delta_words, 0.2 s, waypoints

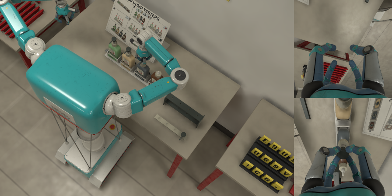R 49 1588 994, 1 100 1, 99 -1 12, 23, tips 0 -17 124, 18 0 123, 0 19 124, -19 0 124. L -415 1519 1215, -1 100 -1, 46 0 -89, 50, tips 0 31 123, 31 0 123, 0 -32 123, -32 0 123. Base. Camera 1796, 4 91 42, 100 -4 0

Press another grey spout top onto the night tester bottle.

R down 6 cw 1 close 15t499520489i475500484m497471482r528500483 L left 1 down 1 near 1 tipaway 0t500500500i500500500m500501500r499500500 B500500500
